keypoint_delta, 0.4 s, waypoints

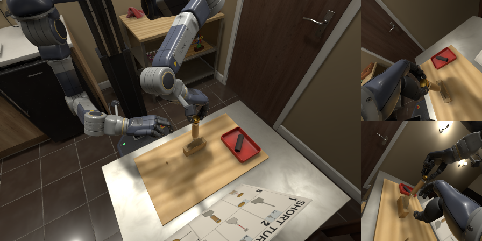R -86 546 380, 57 82 5, 82 -57 7, 44, tips 15 17 125, 24 76 126, 6 76 126, -10 40 66, -21 39 60. L 38 481 396, 0 100 0, -84 0 -54, 20, tips 16 -28 124, 24 -62 125, 6 -63 125, -10 -40 61, -21 -40 55. Base. Camera 1521, -3 78 62, 100 4 0

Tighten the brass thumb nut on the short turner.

R501499500496504500503498500t500500500i500500500r500499499l501500499 L499499501508499528491499469t500482494i498509497m500509496r500499496l500499497 B500500500
